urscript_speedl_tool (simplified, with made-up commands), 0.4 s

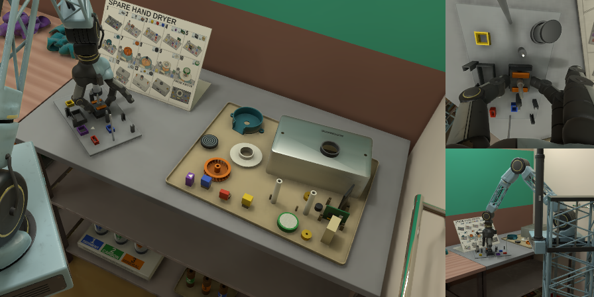R -317 931 1064, 4 100 2, 80 -4 59, 36, tips 0 -30 176, 30 103 173, 0 29 178, -30 98 176. Base. Camera 1823, 7 72 69, 100 -9 0

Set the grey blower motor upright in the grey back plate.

speedl(in_tool([-0.001, 0.000, 0.002, 0.00, 0.00, 0.00]), a=5)
rq_move(192)
set_thumb([0.000, -0.039, 0.010])
set_index([0.000, -0.010, 0.009])
set_middle([0.000, 0.058, 0.018])
set_ring([0.000, 0.000, 0.000])
set_base([0.000, 0.000, 0.000])
